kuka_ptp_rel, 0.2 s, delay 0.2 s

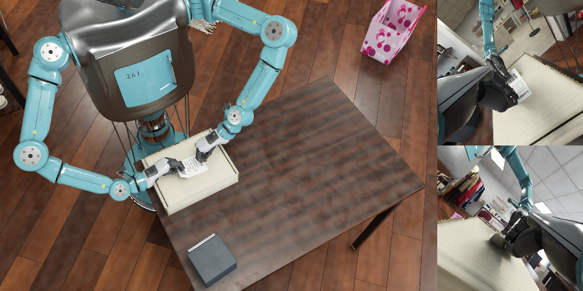R joints 57 42 -95 88 -3 37 51, 382 -29 89, 1 70 -72, 1 72 70, 0, tips 15 41 123, 21 52 124, 4 52 124. L joints 103 30 -140 104 -9 13 82, 388 72 99, -1 -14 -99, 1 99 -14, 0, tips 14 -41 123, 21 -50 126, 4 -50 125. Torso joints 361. Base. Camera 1041 -193 1334, -46 23 -86, 48 88 -2

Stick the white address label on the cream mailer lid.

R: PTP_REL {A1 -0.19, A2 -0.27, A3 0.03, A4 -0.59, A5 0.01, A6 0.29, A7 -0.16}
L: PTP_REL {A1 -0.50, A2 -0.55, A3 0.27, A4 -0.37, A5 0.08, A6 -0.28, A7 -0.03}
